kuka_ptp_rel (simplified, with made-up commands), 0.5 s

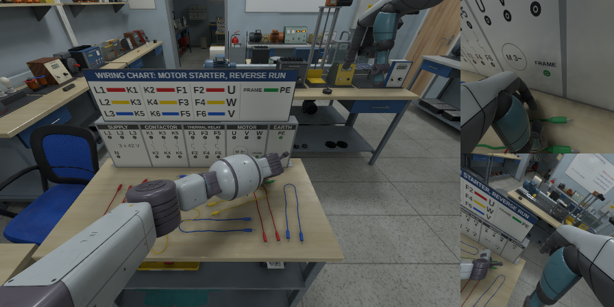R joints 103 59 -51 111 -107 100 -137, 654 -313 1390, 0 0 -100, 100 0 0, 83, tips 21 -14 152, 22 125 154, 8 54 93. L joints 77 1 -84 56 22 -74 117, 872 -140 818, 23 -23 -95, -72 -70 0, 12, tips 24 -35 133, 26 -81 136, 8 -54 93. Torso joints 530. Base. Head 0 38. Camera 163 0 1519, 79 0 -62, 0 -100 0

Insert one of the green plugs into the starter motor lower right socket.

R: GRIP(83.2)
L: PTP_REL {A1 -0.15, A2 -0.18, A3 -1.06, A4 -0.92, A5 0.28, A6 0.73, A7 1.04}
L: GRIP(12.4)
